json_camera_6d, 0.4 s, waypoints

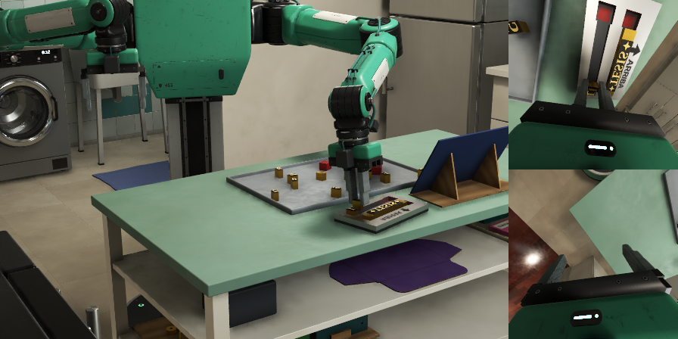R -311 -147 1726, 2 96 29, 99 -6 11, 110. L 226 62 1656, 12 97 20, 69 6 -72, 20. Base. Camera 1450, -2 -96 -29
{"right": {"position": [-0.311, -0.147, 1.726], "rotation": [-0.121, -0.286, 0.951, 0.992, -0.055, 0.109], "gripper": 0.110}, "left": {"position": [0.226, 0.062, 1.656], "rotation": [0.713, -0.220, 0.666, 0.692, 0.061, -0.720], "gripper": 0.020}, "base": [0.000, 0.000, 0.000]}

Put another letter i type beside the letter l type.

{"right": {"position": [-0.311, -0.147, 1.726], "rotation": [-0.121, -0.286, 0.951, 0.992, -0.055, 0.110], "gripper": 0.110}, "left": {"position": [0.224, 0.067, 1.659], "rotation": [0.717, -0.219, 0.661, 0.687, 0.063, -0.724], "gripper": 0.000}, "base": [0.000, 0.000, 0.000]}
